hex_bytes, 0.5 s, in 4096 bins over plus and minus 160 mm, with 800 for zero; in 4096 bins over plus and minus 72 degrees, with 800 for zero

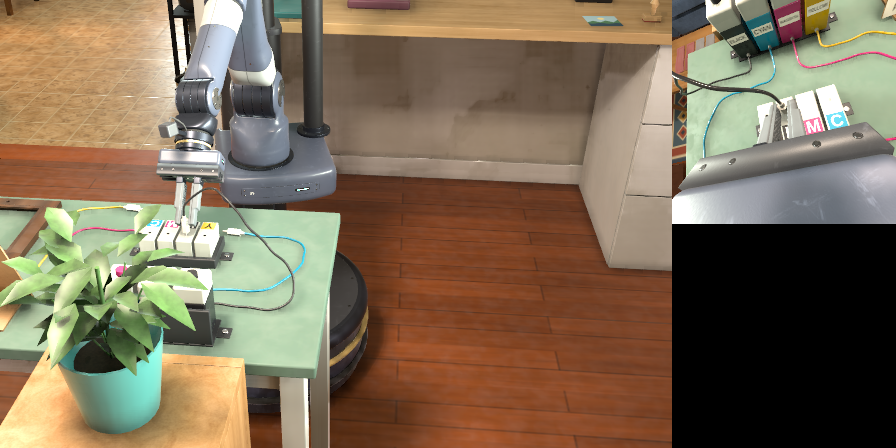R -261 722 1165, -6 71 -70, -100 1 9, 12. Base. Camera 802, 0 53 85, 100 0 0

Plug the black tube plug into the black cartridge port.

790800868800800800FFF800800800
